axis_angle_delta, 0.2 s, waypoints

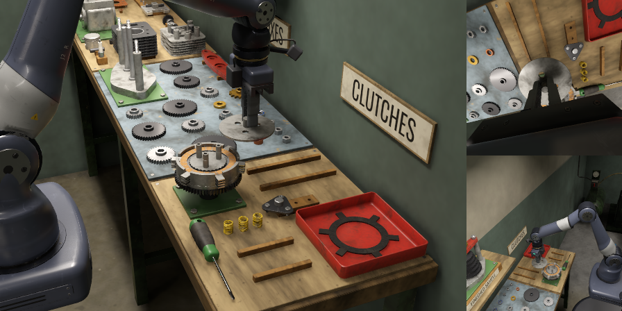R 535 106 162, 0 0 -100, -2 -100 0, 15. Base. Camera 83 -880 715, 33 79 -51, 92 -39 0

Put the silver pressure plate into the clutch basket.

position: -5.0 -0.6 0.3; rotation: -0.07 0.99 -0.07 0.3; gripper: 0.9
